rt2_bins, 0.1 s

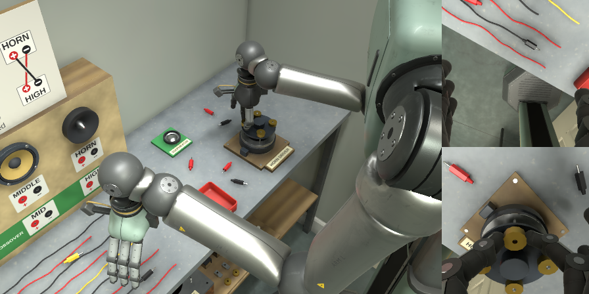R 386 -340 110, 0 0 -100, 40 -91 0, 19, tips 0 -20 145, 23 78 145, 0 17 146, -23 78 145. L 501 194 201, 0 0 -100, 0 -100 0, 126, tips 0 76 145, 23 -74 147, 0 -74 147, -23 -74 147. Base. Camera 226 616 1001, 17 -67 -72, -97 -25 1

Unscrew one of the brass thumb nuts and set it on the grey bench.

0 128 128 128 128 128 163 247 128 128 128 128 128 128 128 128 128 128 128 128 128 128 128 128 128 128 0 128 128 128 128 128 128 128 128 128 128 128 128 128 128 128
